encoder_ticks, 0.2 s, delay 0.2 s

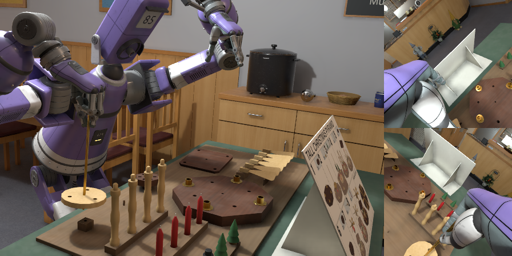R joints 104 74 -26 110 102 -96 8, 438 -306 267, -3 7 -100, 85 52 1, 0, tips 15 38 125, 16 54 126, 6 44 70, -10 40 62. L joints 152 35 -60 98 86 -115 60, 472 124 396, 0 0 -100, -100 0 0, 72, tips 15 12 123, 16 -106 124, 6 -44 74, -10 -40 66. Torso joints 317. Base. Camera 1173 -797 485, -64 73 -25, 74 67 6
3237,2891,1748,3300,3207,952,2137,0,15,38,125,16,54,126,6,44,70,-10,40,62,3772,2448,1362,3166,3023,738,2733,72,15,12,123,16,-106,124,6,-44,74,-10,-40,66,317,0,0,2048

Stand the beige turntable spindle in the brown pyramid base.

3362,2745,1710,3361,3227,912,2260,0,16,47,122,18,46,123,6,44,66,-10,41,60,3771,2449,1362,3167,3023,738,2733,72,15,12,123,16,-106,124,6,-44,74,-10,-40,66,318,0,0,2048
